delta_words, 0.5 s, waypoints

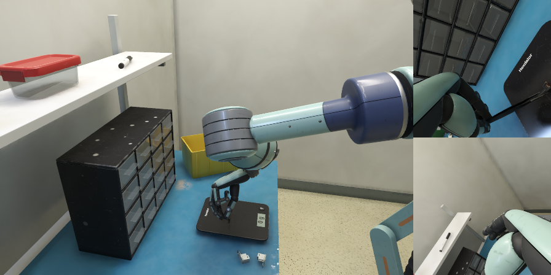R 308 -64 784, -88 39 -27, -19 24 95, 96, tips 15 -12 123, 21 106 124, 4 106 125, -13 107 122. L 51 545 636, -8 82 -57, 99 0 -14, 0, tips 14 -42 124, 23 -52 125, 9 -54 125, -10 -43 56. Camera 638, 0 43 90, 100 0 0

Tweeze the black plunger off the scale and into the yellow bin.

R right 0 L up 18 near 1 tipaway 0 open 1t504471485i498513493m496514492r500500499
